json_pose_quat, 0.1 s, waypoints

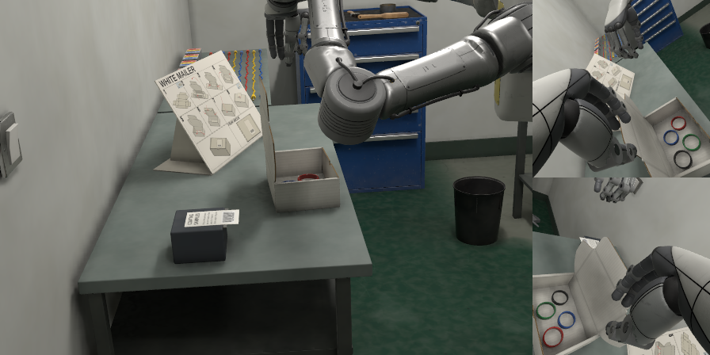R 598 -120 1223, 6 12 -99, 42 90 14, 28, tips 15 28 134, 25 73 136, 7 73 135, -12 73 131. L 570 158 1263, 6 -13 -99, -42 90 -14, 28, tips 15 -28 134, 25 -73 135, 6 -72 135, -12 -73 131. Base. Camera 105 1678 1580, 31 -88 -35, -95 -31 -6
{"right": {"position": [0.598, -0.120, 1.223], "rotation": [0.015, 0.217, 0.974, 0.067], "gripper": 0.028, "thumb": [0.015, 0.028, 0.134], "index": [0.025, 0.073, 0.136], "middle": [0.007, 0.073, 0.135], "ring": [-0.012, 0.073, 0.131]}, "left": {"position": [0.570, 0.158, 1.263], "rotation": [0.016, -0.217, 0.974, -0.068], "gripper": 0.028, "thumb": [0.015, -0.028, 0.134], "index": [0.025, -0.073, 0.135], "middle": [0.006, -0.072, 0.135], "ring": [-0.012, -0.073, 0.131]}, "base": [0.000, 0.000, 0.000]}

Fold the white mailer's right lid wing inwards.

{"right": {"position": [0.599, -0.122, 1.223], "rotation": [0.014, 0.214, 0.975, 0.067], "thumb": [0.014, 0.027, 0.134]}, "left": {"position": [0.571, 0.156, 1.263], "rotation": [0.016, -0.223, 0.972, -0.072], "thumb": [0.014, -0.028, 0.134]}, "base": [-0.008, -0.094, 0.219]}
